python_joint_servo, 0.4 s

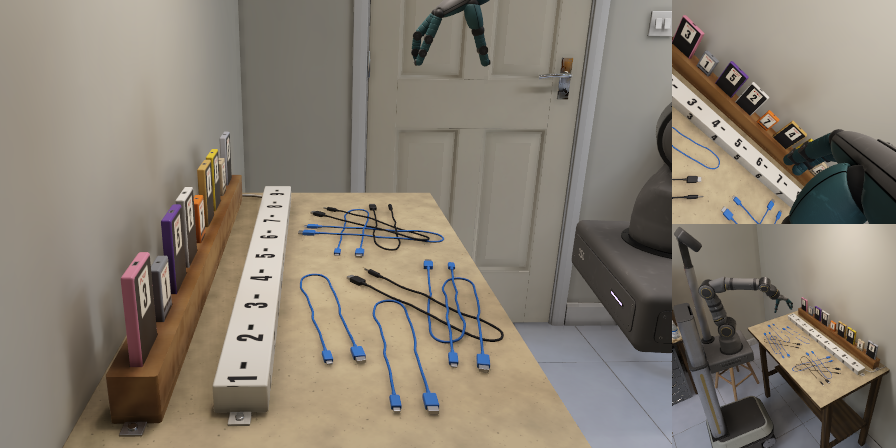R joints 21 -21 -5 114 17 54 -32, 390 -104 1171, 0 0 -100, 100 0 0, 81, tips 13 -10 103, 18 89 104, 3 90 105. Torso joints 564. Base. Camera 492 883 1243, 7 -94 -33, -100 -7 1
arm.servo_j([0.360, -0.361, -0.092, 1.984, 0.292, 0.945, -0.559])
arm.gripper.move(0.081)
arm.move_thumb(0.013, -0.010, 0.103)
arm.move_index(0.018, 0.089, 0.104)
arm.move_middle(0.003, 0.090, 0.105)
torso.move(0.564)
base.move(0.000, 0.000, 0.000)

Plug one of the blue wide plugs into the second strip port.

arm.servo_j([0.360, -0.362, -0.094, 1.984, 0.293, 0.945, -0.561])
base.move(0.050, 0.088, 0.077)
